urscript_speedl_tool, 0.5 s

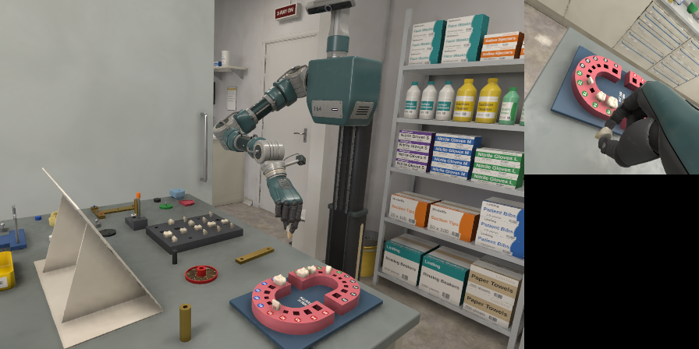R 90 330 870, 2 100 0, 46 -1 -89, 3, tips 15 34 124, 16 60 125, 7 45 63, -10 42 56, -22 41 51. Base. Camera 459, 1 21 98, 100 -4 0

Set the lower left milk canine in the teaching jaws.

speedl(in_tool([0.063, 0.191, 0.032, 0.00, -0.01, 0.89]), a=5)
rq_move(254)
set_thumb([0.000, 0.000, 0.000])
set_index([0.000, 0.000, 0.000])
set_middle([0.000, 0.000, 0.000])
set_ring([0.000, 0.000, 0.000])
set_little([0.000, 0.000, 0.000])
set_base([0.000, 0.000, 0.000])
